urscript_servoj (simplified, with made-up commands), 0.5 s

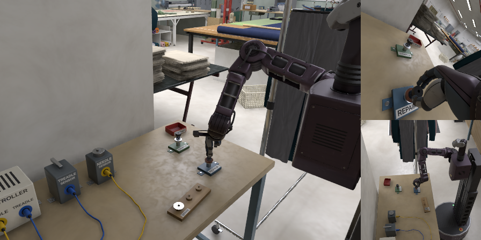R joints 109 2 -139 109 -105 72 -21, 452 -49 80, 0 1 -100, 64 -77 0, 24, tips 13 23 103, 19 59 104, 5 60 104, -8 34 54, -18 33 49. Torso joints 720. Base. Camera -48 740 667, 57 -69 -44, -76 -64 2
servoj([1.8943, 0.0324, -2.4301, 1.9097, -1.8309, 1.2562, -0.3740])
rq_move(179)
set_thumb([0.013, 0.023, 0.103])
set_index([0.019, 0.059, 0.104])
set_middle([0.005, 0.060, 0.104])
set_ring([-0.008, 0.034, 0.054])
set_little([-0.018, 0.033, 0.049])
set_torso([0.720])
set_base([0.000, 0.000, 0.0000])

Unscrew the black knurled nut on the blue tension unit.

servoj([1.8872, 0.0309, -2.4348, 1.9055, -1.8374, 1.2551, -0.3708])
rq_move(144)
set_thumb([0.012, 0.015, 0.104])
set_index([0.020, 0.063, 0.105])
set_middle([0.005, 0.063, 0.105])
set_ring([-0.009, 0.034, 0.055])
set_little([-0.018, 0.033, 0.050])
set_base([0.000, 0.000, -0.0001])
